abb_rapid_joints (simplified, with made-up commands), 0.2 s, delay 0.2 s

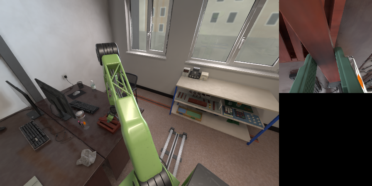R joints 20 53 129 -49 -28 -3, 724 -144 127, 39 24 -89, -53 85 1, 31. Torso joints 801. Base. Camera 2 133 979, 58 -58 -58, -71 -71 0
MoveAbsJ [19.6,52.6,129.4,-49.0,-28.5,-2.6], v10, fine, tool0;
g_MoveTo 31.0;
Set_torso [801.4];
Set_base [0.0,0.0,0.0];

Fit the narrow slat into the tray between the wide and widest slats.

MoveAbsJ [19.3,52.5,129.6,-47.6,-28.1,-3.8], v400, fine, tool0;
g_MoveTo 22.3;
Set_base [0.0,0.0,-10.8];
